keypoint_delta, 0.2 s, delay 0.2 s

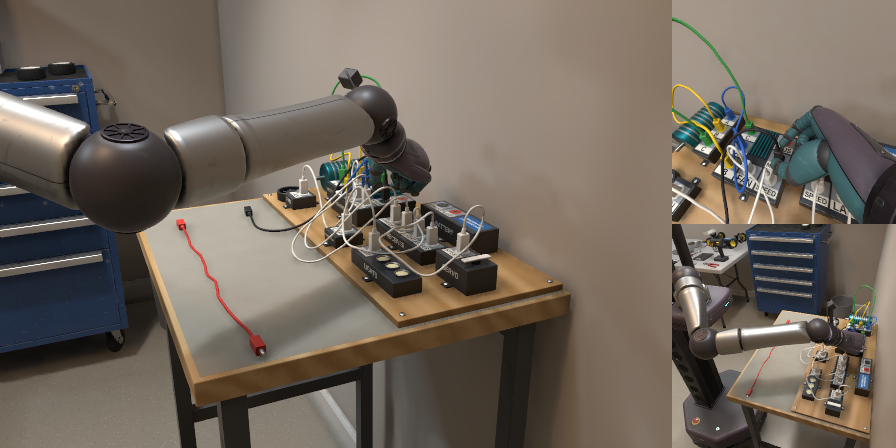R 79 297 1003, -28 77 57, 89 -1 45, 9, tips 16 30 124, 15 65 126, 7 43 71, -10 41 64, -22 39 58. Base. Camera 1190, -1 34 94, 100 2 0

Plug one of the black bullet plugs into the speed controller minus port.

R491469522521529460513529456t500499500i500500500m500500503r500499502l501500501 B500500500
